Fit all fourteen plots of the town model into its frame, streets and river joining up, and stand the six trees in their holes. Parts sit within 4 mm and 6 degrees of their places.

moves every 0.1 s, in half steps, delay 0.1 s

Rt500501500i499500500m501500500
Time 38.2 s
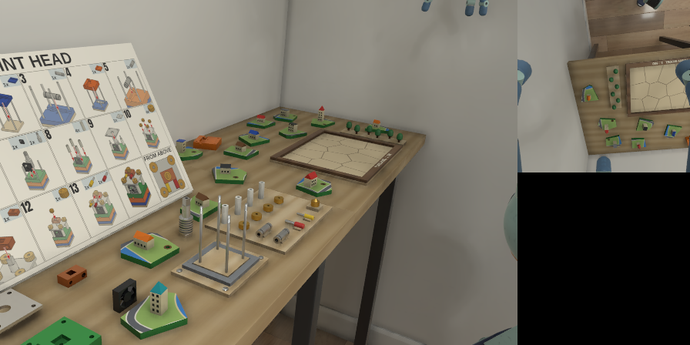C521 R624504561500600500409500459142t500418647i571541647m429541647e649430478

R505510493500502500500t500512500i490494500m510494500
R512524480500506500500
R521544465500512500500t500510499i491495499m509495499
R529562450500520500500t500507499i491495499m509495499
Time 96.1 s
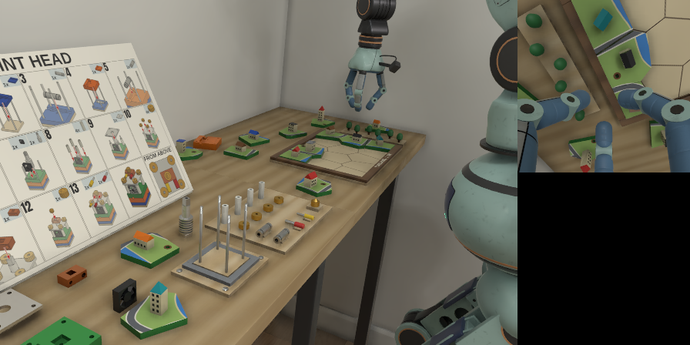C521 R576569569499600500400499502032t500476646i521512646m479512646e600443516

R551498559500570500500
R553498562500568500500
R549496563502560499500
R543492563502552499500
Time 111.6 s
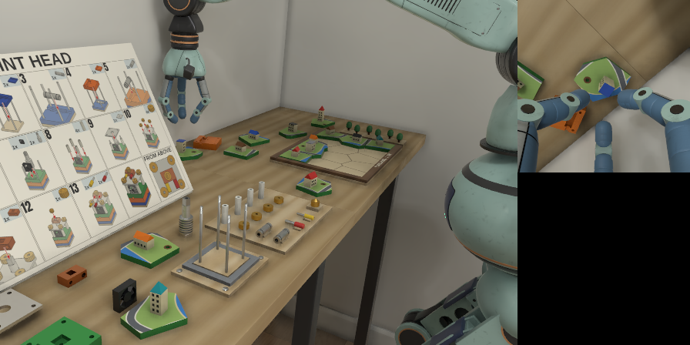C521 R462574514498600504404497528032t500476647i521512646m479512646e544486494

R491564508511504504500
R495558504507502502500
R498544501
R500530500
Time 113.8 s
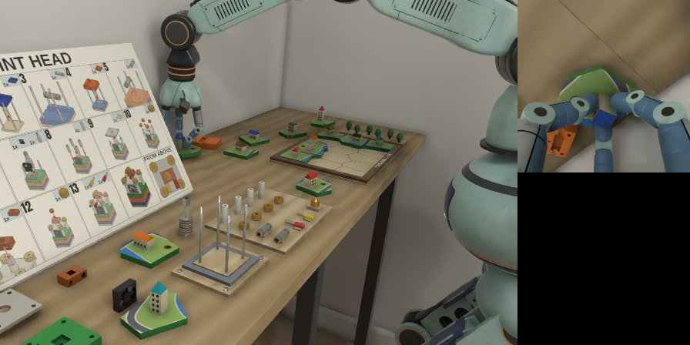C521 R460583515497599510405494529015t500486646i515508646m486508646e543489493

R541420513
R580446522
R609474529500498500500
R619490532
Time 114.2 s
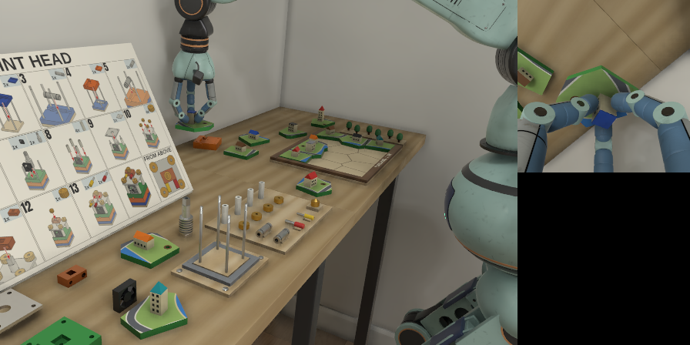C521 R473570519496599510404494529015t500486646i515508646m486508646e554468494

R622498532
R619500532500498497500
R619500532
R619502532499498498500
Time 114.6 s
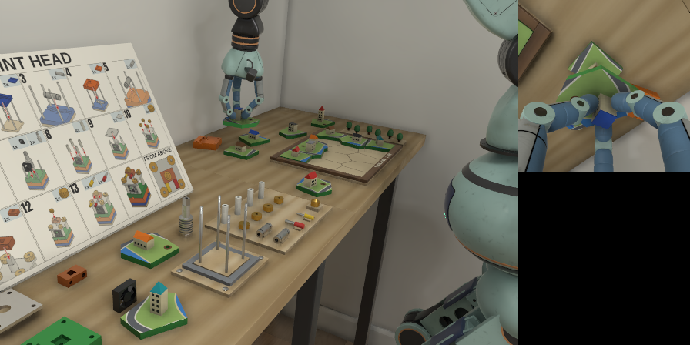C521 R499569526496599510404493527015t500486646i515508646m486508646e569452497

R619502532499498498500
R622500532500498497500
R618500530i490496495m509497496
R618500530500498500500
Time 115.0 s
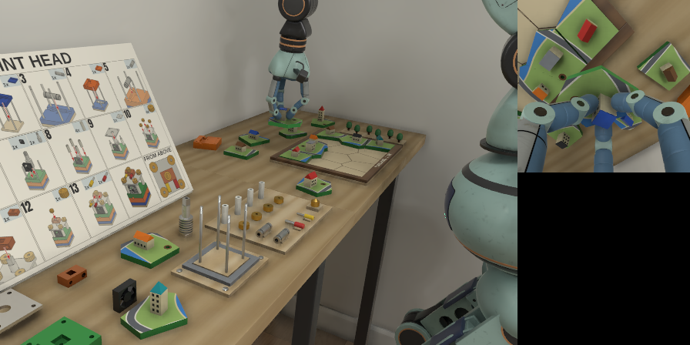C521 R526569533496599510404493526015t500486646i515508646m486508646e583443498

R616502532
R617508533500498497500
R598528525
R562556516
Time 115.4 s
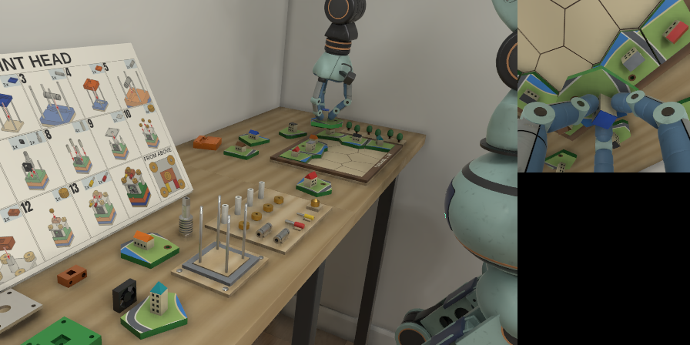C521 R552571539495599510403493524015t500486646i515509646m486508646e593438500

R529564510
R511552504
R503532500
R500512500
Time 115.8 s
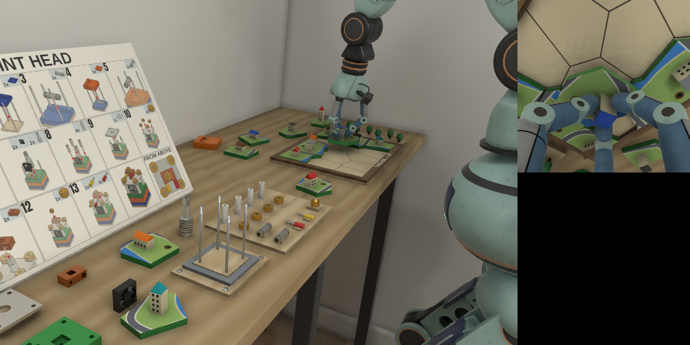C521 R558582541496599510403494524015t500486646i515509646m486508646e589443505

hold
hold
R500502500
R503502500500502500500
R503504500500504500500
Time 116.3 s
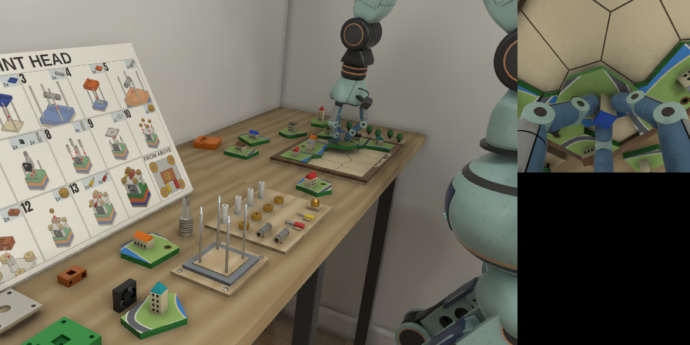C521 R558584541496599510403494524015t500486646i515509646m486508646e588444506

hold
R500506500
R500510500
R498512501
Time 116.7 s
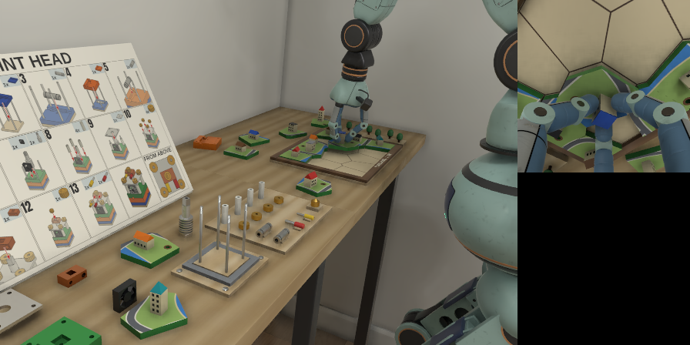C521 R558585541496599510404494526015t500486646i515509646m486508646e587444507

R498508501
R498506501
R500504500t500505498i490496495m510497495
R500504500
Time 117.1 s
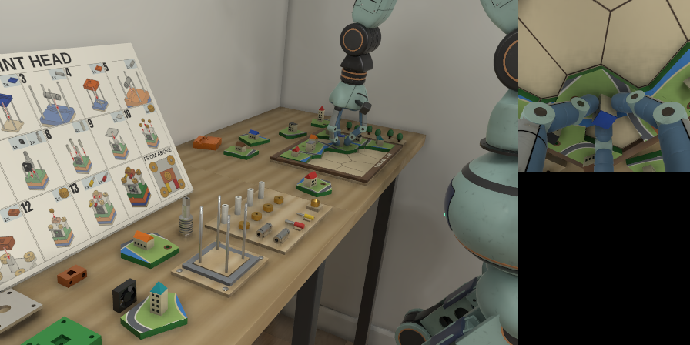C521 R558587541496599510404494526015t500486646i514509646m486508646e586445508

hold
hold
R500500500
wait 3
Rt500504498i491496496m509498496
Rt500502499i496498498m504499498
Rt500499500i501500500m499500500
Rt500497500i502501500m498501500
Rt500495500i504502500m496502500
Rt500492500i506504500m494504500
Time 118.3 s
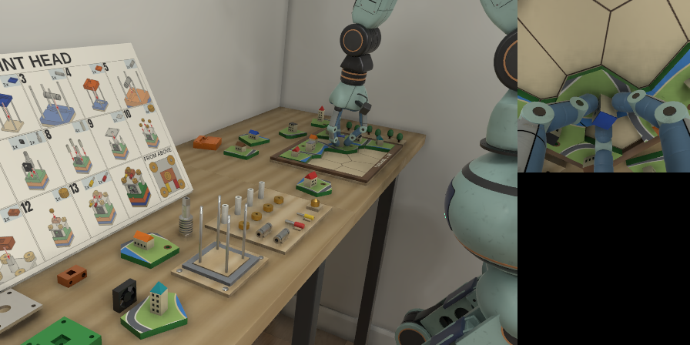C521 R558587541496599510404494526019t500484646i516509646m484509646e586445508

Rm495503500
Ri502501501m497502501
R500498500
R500482500
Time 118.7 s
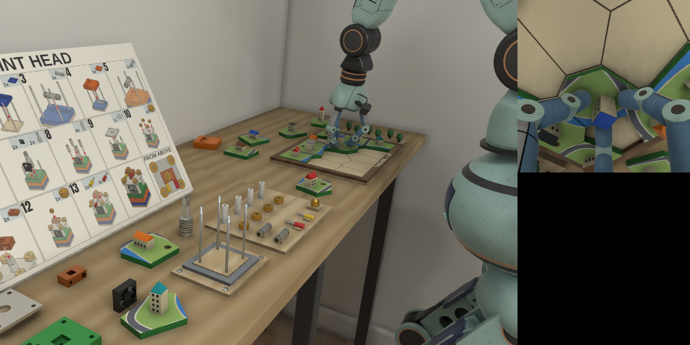C521 R558587541496599510404494526032t500477646i521512646m479512646e586445508

R500460500
R500436510498514501500
R499422524497532503500
R496436552495546504500
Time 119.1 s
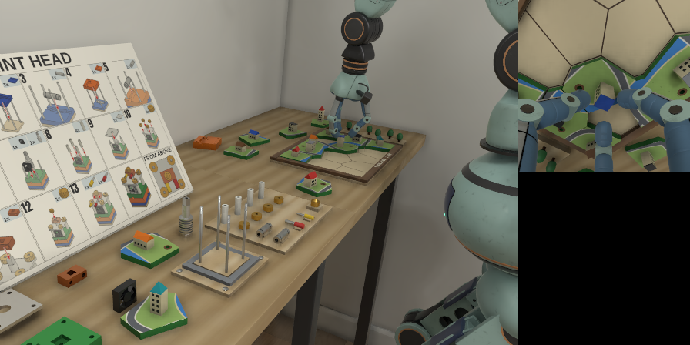C521 R558576543496599510406493533032t500476646i521512647m479512647e594439502

R495464576494558502500
R494486588494566502500
R494496588494568502500
R494498585495570504500
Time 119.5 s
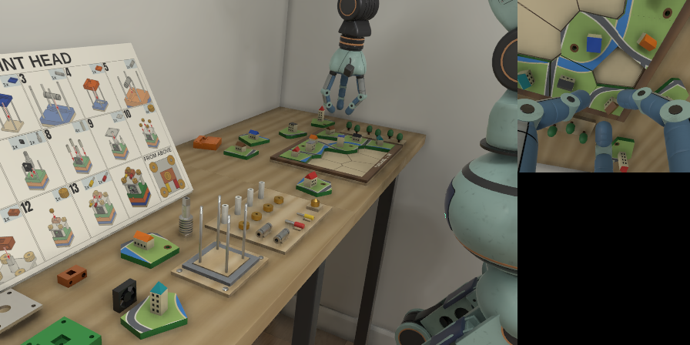C521 R557569559498600506430494572032t500476646i521512647m479512647e593442509

R495498582497570503500
R495498582496572501500
R496498583496572501500
R496498583496570501500
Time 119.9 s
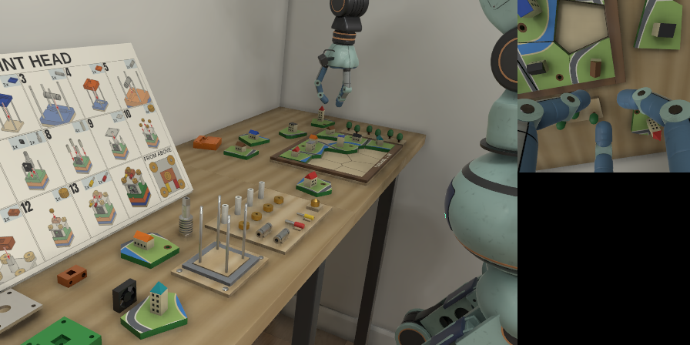C521 R556568577499600503478497597032t500476646i520512647m479512647e591449520

R493498586497568500500
R493498589497562500500
R496498586497554500500
R496498571500540500500
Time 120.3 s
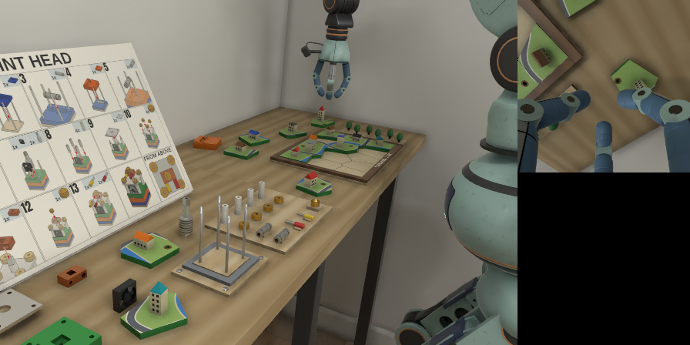C521 R555567596500600500526500596032t500476646i520512647m479512647e589460532

R496498552500526500500
R499498527500512500500
hold
R500500500
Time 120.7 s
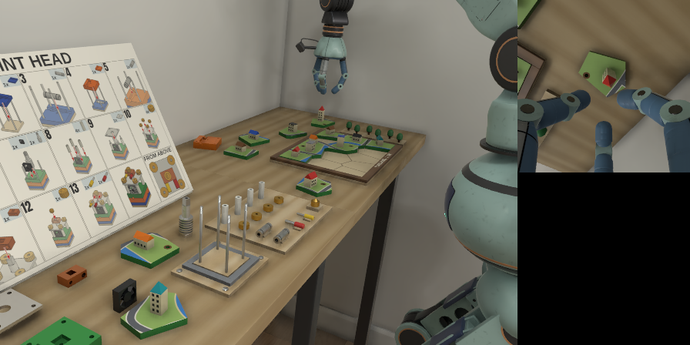C521 R555567606500600499543501591032t500476646i520512647m479512647e589465536

hold
R500502500
R498514504
R495530507
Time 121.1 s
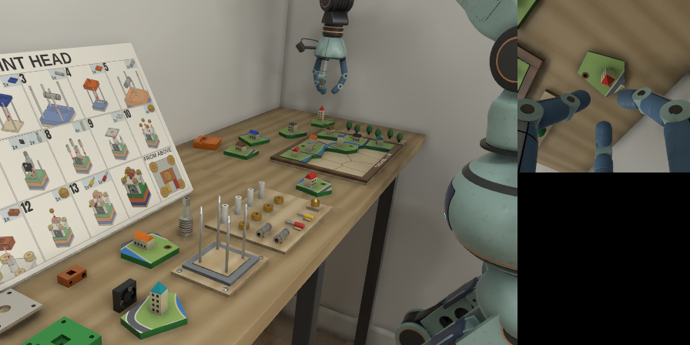C521 R555567606500600500542500591032t500476646i520512647m479512647e589465537

R495552507
R495570507
R498570504
R500558503503500500500
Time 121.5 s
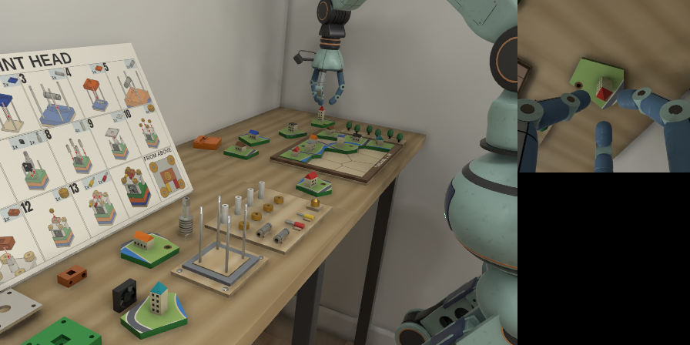C521 R554580607500600499542501591032t500476646i520512647m479512647e586473541

R500542500
R499530498
R500516500
hold
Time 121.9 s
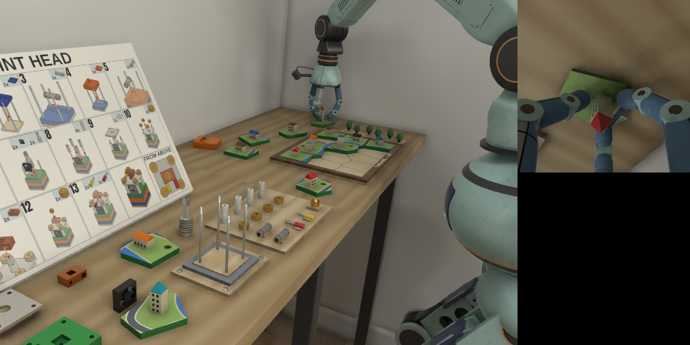C521 R554588607500600500542500591032t500476646i520512647m479512647e585476543

hold
hold
Rt500504501i495497500m505497500
hold
Rt500504501m505497500
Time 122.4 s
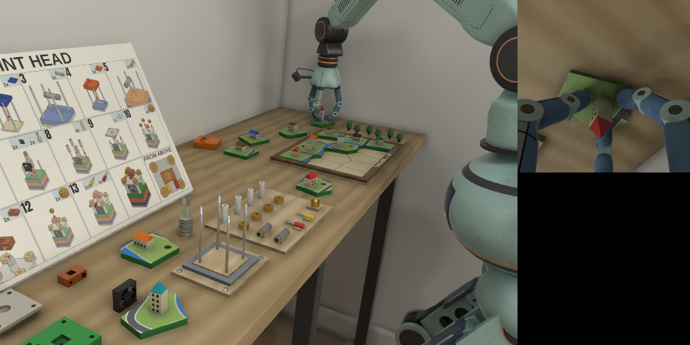C521 R554588607500600501542500591030t500477646i520511647m480512647e585476543

Rt500506500i495497500m505497500
Rt500506500i495497500m505497500
Rt500506500i495497500m505497500
Rt500502499i498499499m502499499
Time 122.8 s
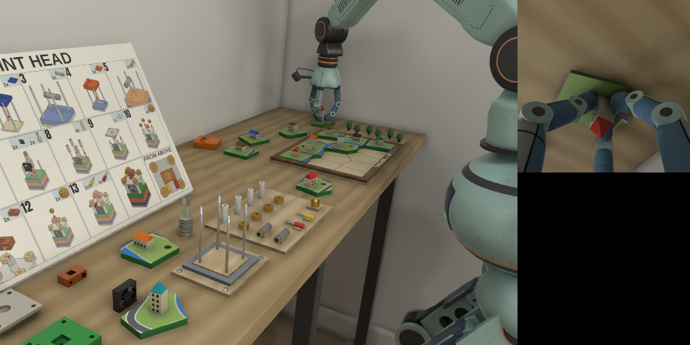C521 R554588607500600501542500591016t500484647i514508647m486508648e585476543

Rt500505497i494497496m506496496
Rt500508496i490494494m510494494
Rt500508496i490494494m511494494
R500492500
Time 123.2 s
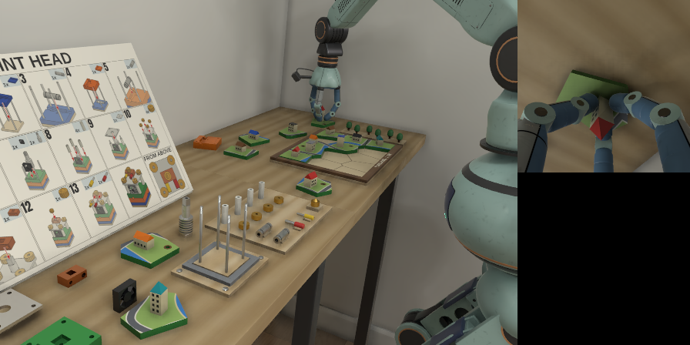C521 R554588607500600501542500591014t500485647i513507646m487508647e585476543

R500472500
R502448499
R505420496500502500500
R518414490499506498500
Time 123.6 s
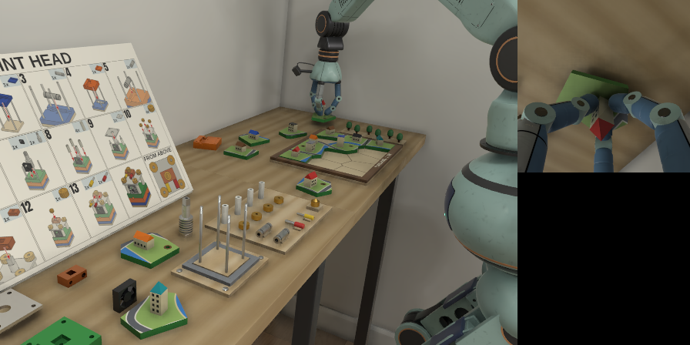C521 R554580607500600501542499591013t500485646i513507646m487508647e587470540

R545434476499508498500
R560462466498508501500
R553484470498506501500
R536496481
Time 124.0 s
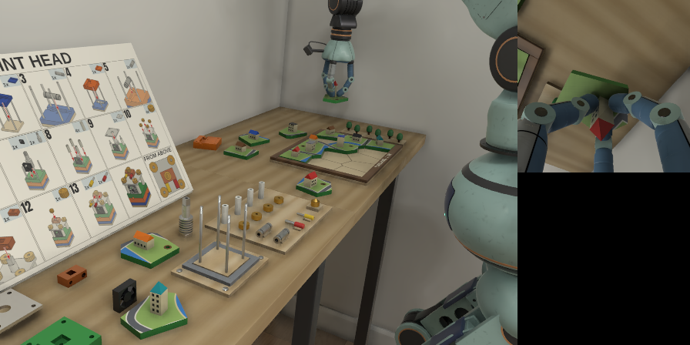C521 R564567602499600501547500588013t500485646i513507646m487508647e594458533

R515502490
hold
R500500500
hold
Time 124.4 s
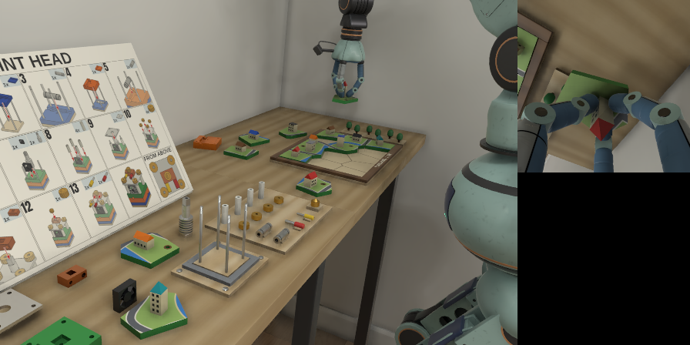C521 R567568600500600500548500588013t500485646i513507646m487508647e594457532

B500501500
B499504500
B498510500
B496516500
B495522500
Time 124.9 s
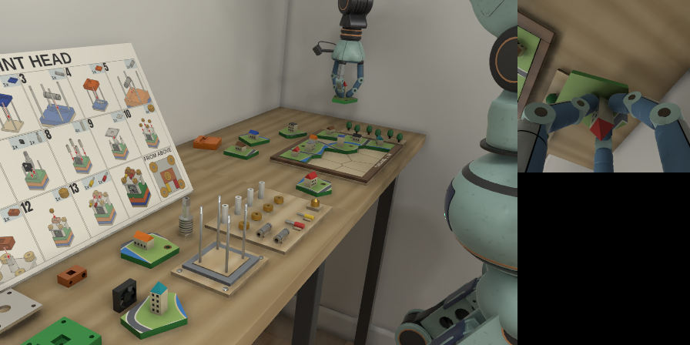C521 R566568597500600500548500588013t500485646i513507646m487508647e593457529

B494527500
B494530500
B493532500
B493534500
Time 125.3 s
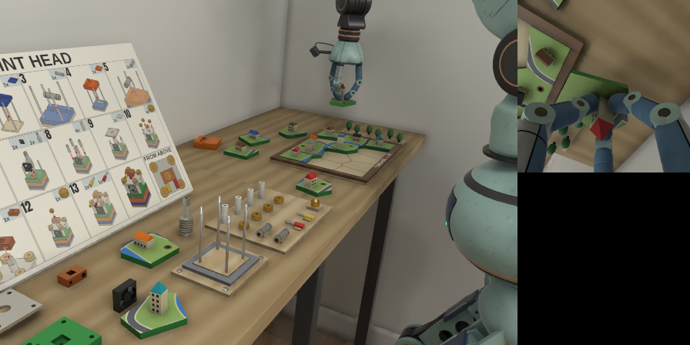C521 R562568585500600500548500588013t500485646i513507646m487508647e589457516

B493534500
B492534500
B492533500
B493531500
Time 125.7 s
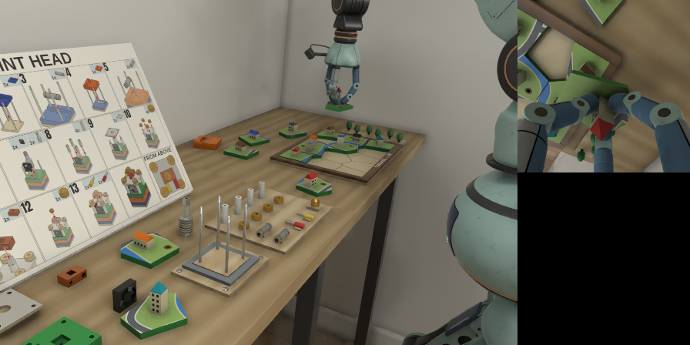C521 R558568570500600500548500588013t500485646i513507646m487508647e585457501

Ri490496495m511495494 B495527500
B495523500
B496518500
B497513500
